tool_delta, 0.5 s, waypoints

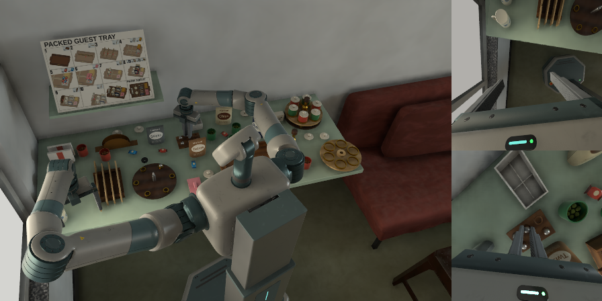R -144 1525 1443, 0 100 0, 89 0 -46, 16. L -482 1268 785, 0 100 0, 84 0 54, 128. Base. Camera 1558, 3 75 66, 100 -4 0

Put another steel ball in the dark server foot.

R472533397500500500495 L500500500500500500500 B500500500
